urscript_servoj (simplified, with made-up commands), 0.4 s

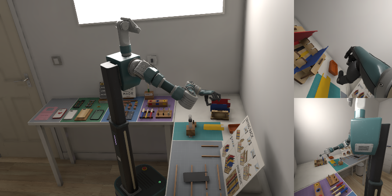R joints 35 53 -62 105 -9 -103 83, 511 -379 152, 5 -58 -81, 67 -58 46, 30, tips 15 16 107, 16 79 108, 7 43 74, -10 40 66, -22 39 59. Torso joints 805. Base. Camera -796 -1478 1115, 49 74 -46, 80 -59 -11
servoj([0.6153, 0.9312, -1.0828, 1.8379, -0.1564, -1.8045, 1.4543])
rq_move(175)
set_thumb([0.015, 0.016, 0.107])
set_index([0.016, 0.079, 0.108])
set_middle([0.007, 0.043, 0.074])
set_ring([-0.010, 0.040, 0.066])
set_little([-0.022, 0.039, 0.059])
set_torso([0.805])
set_base([0.000, 0.000, 0.0000])

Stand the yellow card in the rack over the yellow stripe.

servoj([0.5882, 0.8580, -0.8262, 1.6866, 0.0590, -1.9857, 1.6630])
rq_move(174)
set_thumb([0.016, 0.015, 0.108])
set_ring([-0.010, 0.041, 0.065])
set_little([-0.021, 0.039, 0.059])
